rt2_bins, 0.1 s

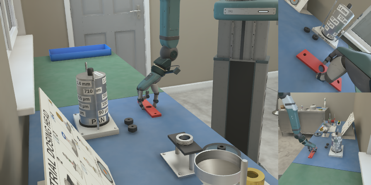R 474 -284 15, 7 7 -99, 72 -70 0, 22, tips 16 20 124, 15 69 125, 7 44 63. Base. Camera 1553 210 494, -85 -42 -33, -43 90 -4

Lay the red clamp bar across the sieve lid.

0 128 128 128 131 126 124 238 128 128 128 128 128 128 128 128 128 128 128 128
